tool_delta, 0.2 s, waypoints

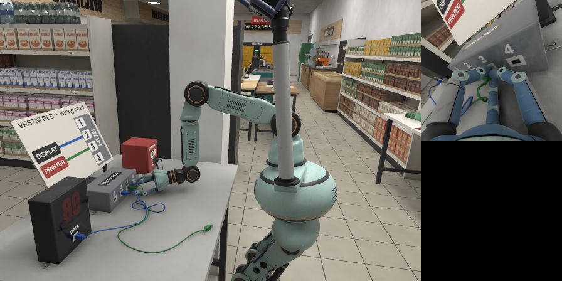R -316 557 1161, -95 16 -27, 3 91 42, 3, tips 0 -12 146, 2 2 142, -9 10 147. Base. Camera 599, 1 29 96, 100 -2 0

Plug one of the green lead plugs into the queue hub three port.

R503499513500500500497t500515492i491493494m517486488 B500500500
